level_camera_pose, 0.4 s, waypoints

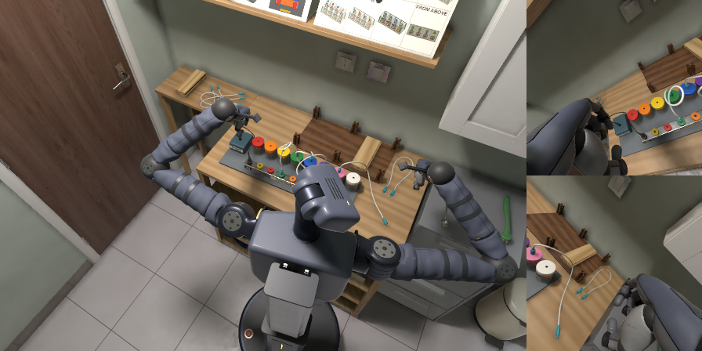R 517 1032 701, 0 100 0, 30 0 95, 10, tips 18 29 106, 18 65 108, 7 43 75, -10 40 67, -22 39 60. L -98 953 893, -1 100 0, -30 0 -95, 15, tips 17 -26 106, 17 -68 108, 7 -44 74, -10 -41 66, -21 -39 60. Base. Camera 2204, -2 81 58, 100 3 0
R629758425500600500530500595010t500500500i500500500m500500500r500500500l500500500 L475738473499600500470500405015t500500500i500500500m500500500r500500500l500500500 B500500500

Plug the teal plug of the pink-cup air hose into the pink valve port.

L476738473499600500470500405015i499500500 B500500528
